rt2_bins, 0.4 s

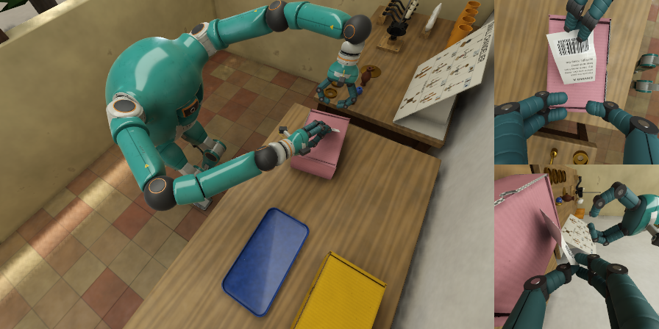R 685 40 162, 48 87 -14, -1 17 99, 0, tips 0 -5 145, 12 5 146, -12 5 145. L 673 149 174, 2 -24 -97, -100 -9 0, 23, tips 0 21 130, 12 -20 131, -12 -20 131. Base. Camera 747 -516 785, -30 44 -84, 87 48 -6

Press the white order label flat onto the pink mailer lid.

0 127 128 126 124 128 126 255 128 128 128 128 128 128 128 128 128 128 125 124 128 128 128 208 128 128 128 128 128 128 128 128 128 128 128 128
